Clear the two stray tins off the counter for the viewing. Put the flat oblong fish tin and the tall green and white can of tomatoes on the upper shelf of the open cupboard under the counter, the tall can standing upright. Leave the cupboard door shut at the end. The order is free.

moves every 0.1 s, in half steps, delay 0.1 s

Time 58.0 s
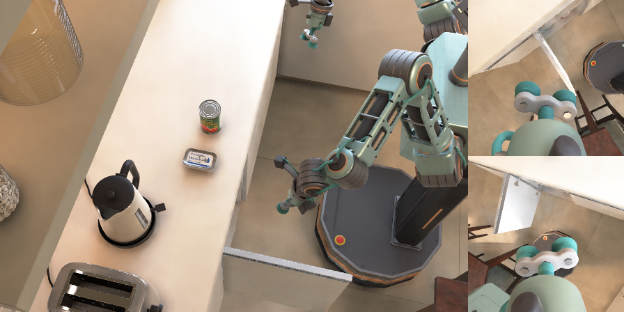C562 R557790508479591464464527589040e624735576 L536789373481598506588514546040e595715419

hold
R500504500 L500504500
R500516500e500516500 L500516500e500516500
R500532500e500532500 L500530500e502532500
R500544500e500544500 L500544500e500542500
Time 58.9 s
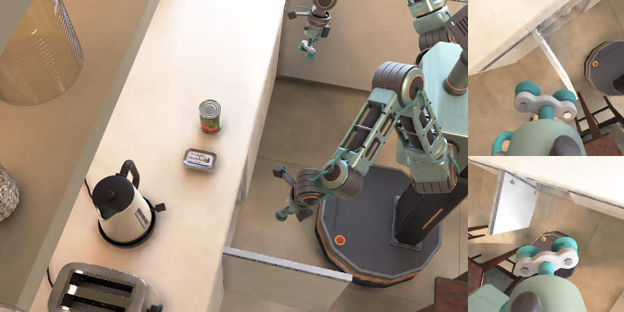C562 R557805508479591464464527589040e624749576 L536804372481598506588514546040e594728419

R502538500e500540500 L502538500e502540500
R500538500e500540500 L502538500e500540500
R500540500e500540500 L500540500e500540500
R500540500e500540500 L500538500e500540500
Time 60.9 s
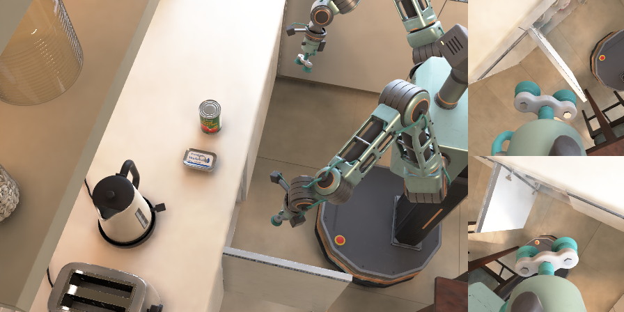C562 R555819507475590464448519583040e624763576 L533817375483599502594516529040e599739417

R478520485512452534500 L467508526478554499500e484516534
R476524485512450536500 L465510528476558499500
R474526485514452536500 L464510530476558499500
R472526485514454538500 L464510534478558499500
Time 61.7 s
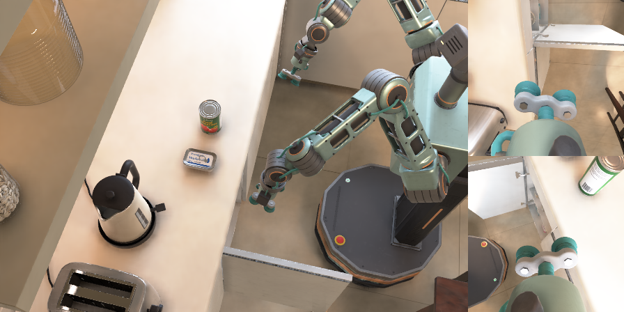C562 R544830501455579459411467532040e619766575 L518821387479597485585511448040e593746429

R458528479517462546500 L464514534480560502500e502502504
R454532479518468550500 L466514536482560500500e498504504
R448532476518474552500 L464512536482560500500e491506505
R445532473518480556500 L464514536484560500500e490508503
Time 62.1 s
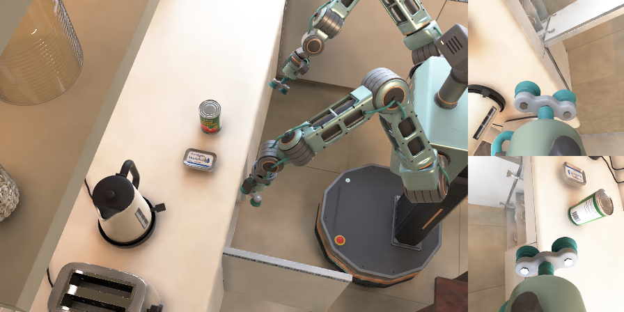C562 R533837495438565455428431500040e611773574 L509824396471594483548499412040e593747430

R439530473515488558500 L464516536484560500500e489504495
R433530472511500560500 L463516538486562500500e486508496
R431530470507510559500 L463516538486562500500e483508492
R431528470502520557500 L463518538486560500500e481510492
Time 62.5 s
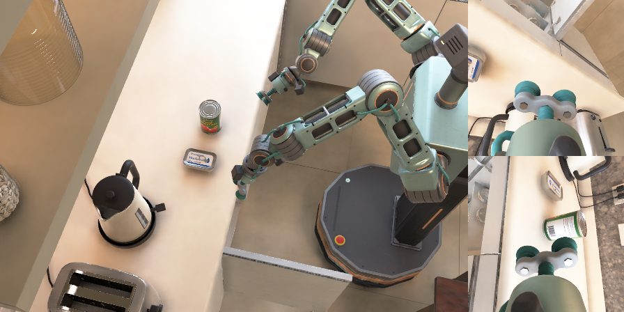C562 R519843489417538459463408491040e599786570 L501828404464592487504488401040e589749429

R433524472496528554500 L463518538488560501500e476516497
R442520479493530545500 L463518540490562499500
R453516485492528535500 L463518542490562497500
R469508488493520525500 L465518542490562497500
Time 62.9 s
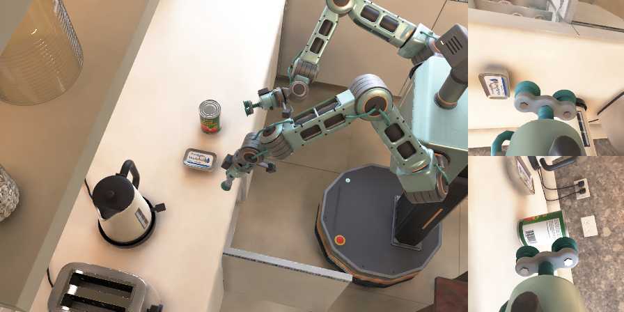C562 R506848484403508477493400498040e586801557 L493832413461592496460479411040e583753429

R485504492496512516500 L465520542492562497500
R494500497497506508500 L465520544494562497500
L465522544494562497500
R498500500 L464524546494562495500
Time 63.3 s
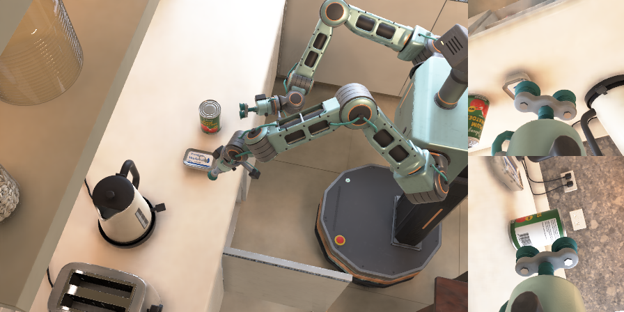C562 R504849484401500483500400500040e584803552 L485836422465593508423476440040e575760426

L464524548497562494500
L462524548497562492500
L462526548497562492500
L466526546499558492500
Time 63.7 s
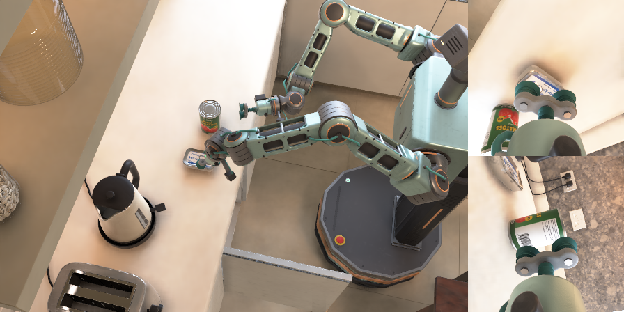C562 R504849483402500483500400500040e584803552 L478841431476595518405480477040e566769420

L471524545501554492500
L474518535501544494500
L479512522500530496500
L489506511500516496500
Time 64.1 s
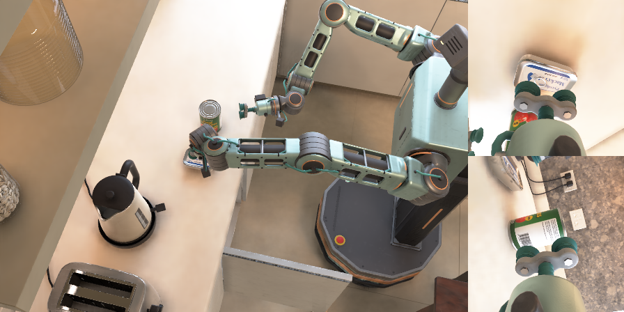C562 R504849483402500483500400500040e584803552 L471846440490597523402486516040e551795408

hold
hold
hold
L502508504500500500460
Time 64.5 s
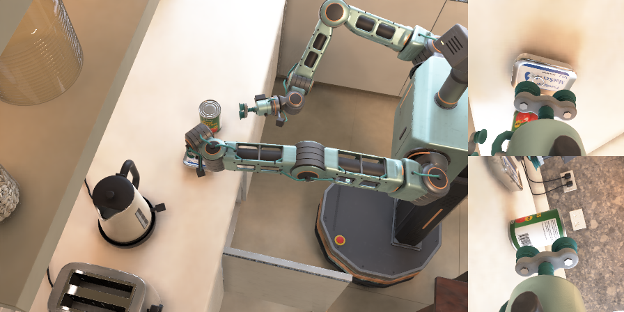C562 R504849483402500483500400500040e584803552 L471846441491597524403487518040e550798408

R496502500 L501518506
R494502499 L503530506500502500500
R492502499 L503536508
R492502501 L503540508
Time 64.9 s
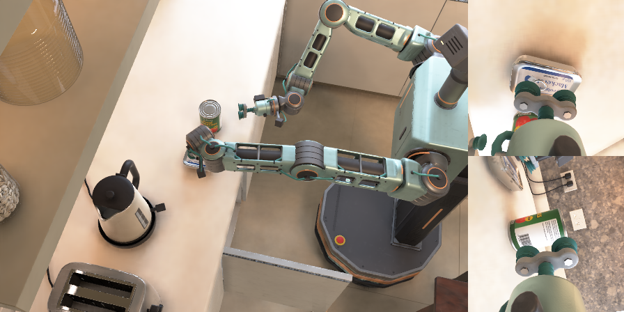C562 R503849483401500483500400500040e583804551 L471852442491597524403487519000e550800409

R490502501 L503540506500502500500
R490504501 L504534504
R490504499 L502524502
R490502499 L500518500
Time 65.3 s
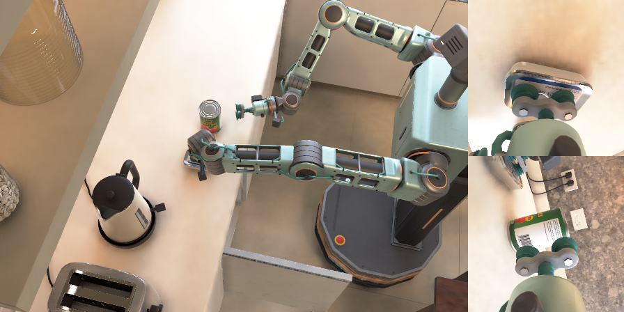C562 R501850483402500483500400500040e583805551 L472858443492597524403487520000e550802410

R488502499 L500516500
R486504500 L498516500502500500500
R486506498
R488506499 L498512500
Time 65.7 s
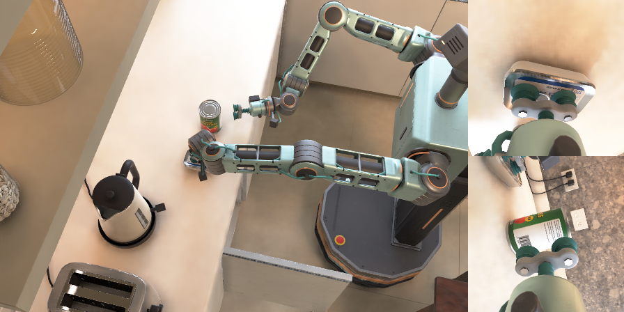C562 R499850483402500483500400500040e582806550 L472859443492597523403487520000e550803411

R488504499 L498504500
R486504498 L498490500
R486504498 L500474498502498500500e500490496
R490502501 L506460497502494500500e506468499
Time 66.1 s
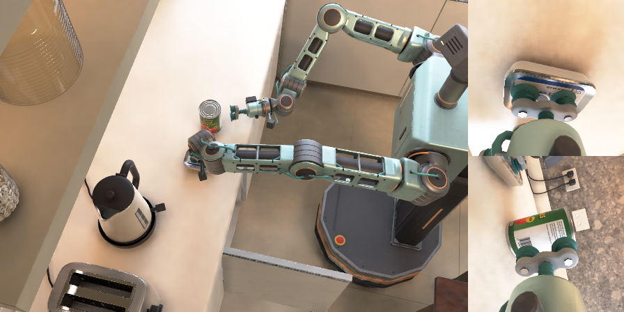C562 R496851483402500483500400500040e582807549 L472857443492597523403487519000e550801410

R492502501500500500460 L517458494504488500500e513446506
R490502501 L529466491504480498500e524426519
R488502501 L538474486502474498500
R488502499 L545484479502468496500
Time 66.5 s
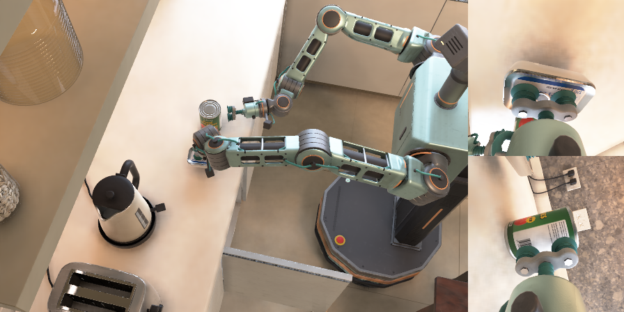C562 R493852483402500483500400500000e581809549 L478850441490597522401488505000e555787415

R488500499 L551488478502464496500
R488500497 L553490476502462496500
R488500497 L553490476500462498500
R486500498 L553492476500462498500
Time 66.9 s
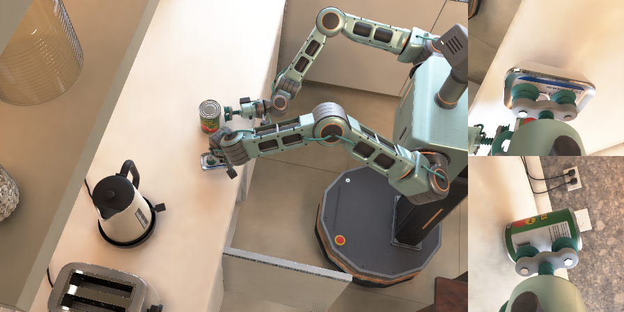C562 R491852483402500483500400500000e581810547 L489848436487597519403491478000e566772426

R488500499 L555492478502462496500
R488500497 L553492480502462496500
R490498497 L553492478500462496500
R492500499 L553490478500462498500e545460515
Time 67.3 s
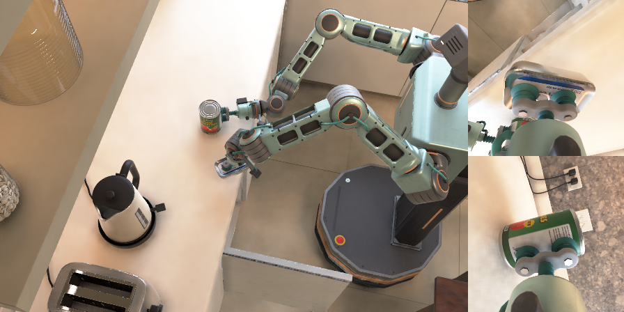C562 R488852482402500483500400500000e581811546 L499847432485598516412494454000e573765431

L553490478502462498500e545452497
R498498498 L553492478502462498500e544450485
R498496498 L551494476500462496500e545450479
R500488498 L553494478500462496500e543454475
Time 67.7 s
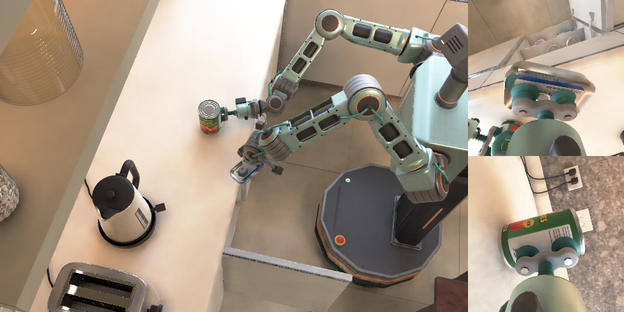C562 R487852482402501483499400500000e580811546 L512845427484598512431497428000e584753430

R506482499 L553492478500462498500e544460481
R523474497 L553490478500462500500
R539472492 L553490478500464498500
R562474489 L553492478500464498500
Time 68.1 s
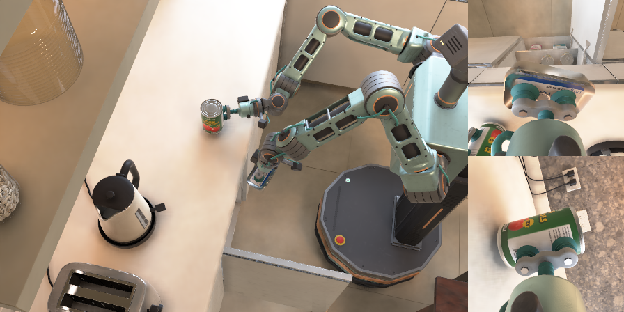C562 R492848482402501482499400500000e582807549 L524844422484598507454499411000e593745427

R582480485 L549494479500466498500
R597486481500502502500 L540494483500470498500
R605488480 L530494485500478500500e525484493
R607490478500504502500 L517496490498486502500e518486486
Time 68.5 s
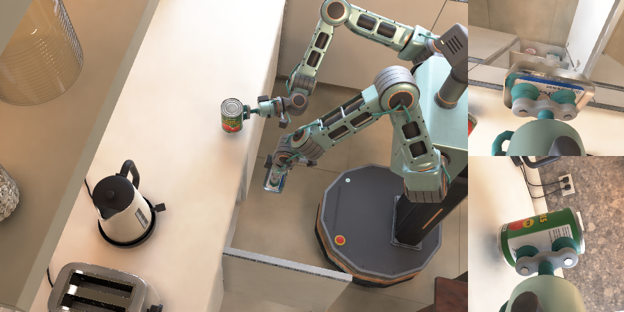C562 R512844478401501483499400500000e584799550 L533842419486599505474501403000e600742426

R607494478500506502500 L509498495e510490487
R601496479 L502498498500498502500e507496495
R590494484502506500500
R570496488502506500500 L500500498500500504500
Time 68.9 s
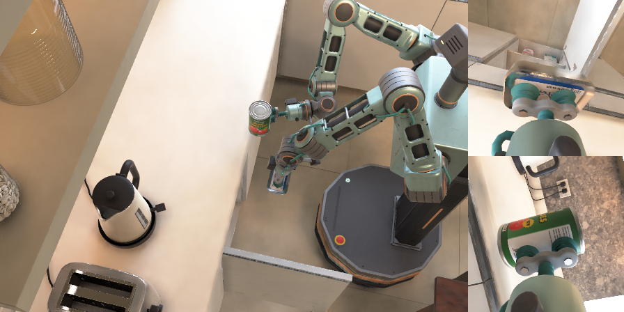C562 R534843475401501486499400500000e585781533 L534842418486599504477501403000e601740424

R549498494500506502500
R527498497
R510498497
L498500498500500504500
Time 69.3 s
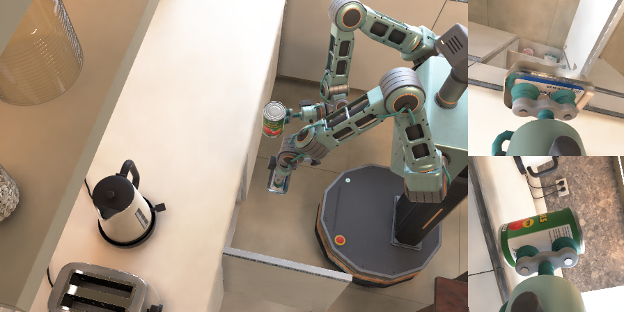C562 R541842474401501488500400500000e586777526 L534842418485599504477501403000e601740424

hold
hold
R500498498
hold
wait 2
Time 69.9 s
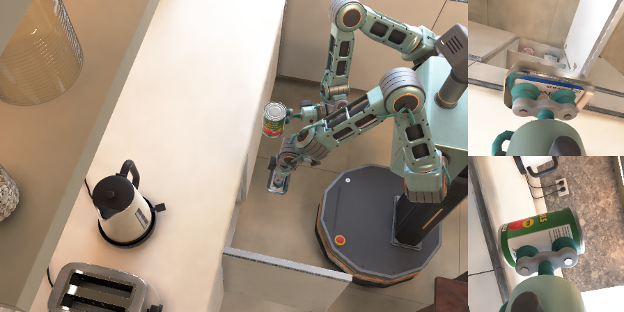C562 R542842474401500488500400500000e586777526 L534842418485599504477500403000e601740424

R500498498
hold
R498498498500500502500
R498498498
hold
R500500498 L500500500
R500504498 L500504500
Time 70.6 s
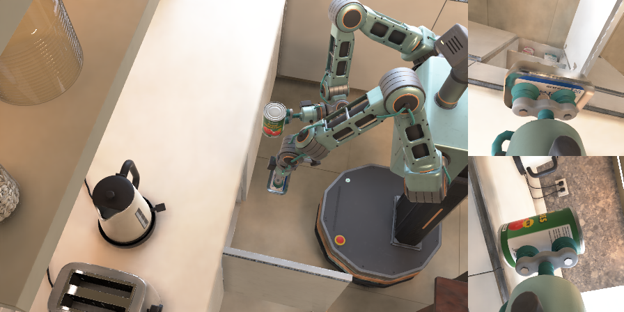C562 R541842474401500488500400500000e586777525 L534842418485599504477500403000e601740424

R500512498e500514502 L500512500e502512502
R500518498e501524506 L500520498e504522500
R498524500e502528502 L500526498e504528502
R498528500e502530498 L500530500e504532502
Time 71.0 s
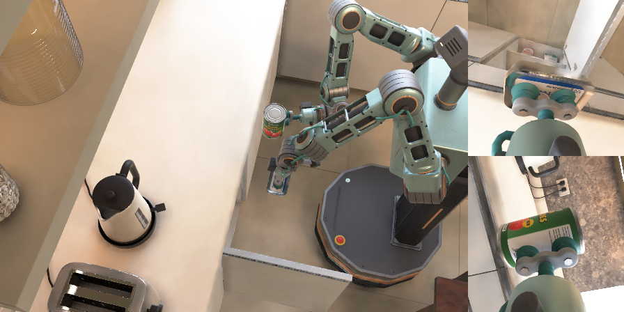C562 R541846473401500488500400500000e586781526 L534846418485599504477501403000e601744424

R500536500e500536496 L500536500e502538502
R500542498e501538492 L500542498e500542504
R500546498e500538484 L498548498e495544506
R500548500e500540484 L500548500e495544506
